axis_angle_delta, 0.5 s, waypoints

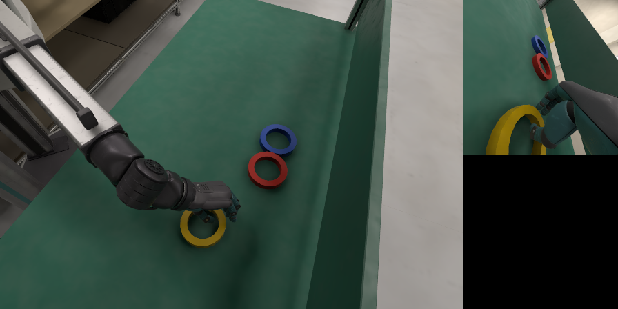R 460 -724 25, 10 -36 -93, 99 12 6, 28, tips 15 26 122, 21 70 123, 4 68 123, -12 68 119, -28 68 108. Camera 365 -909 622, 27 46 -84, 91 -41 7

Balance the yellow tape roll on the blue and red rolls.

position: -0.1 0.0 -0.7; rotation: -0.41 0.91 0.00 0.1; gripper: 1.4; thumb: 0.0 0.7 0.0; index: 0.0 -0.7 0.0; middle: 0.0 -1.0 0.0; ring: 0.0 -1.0 0.0; little: 0.0 -1.2 -0.1
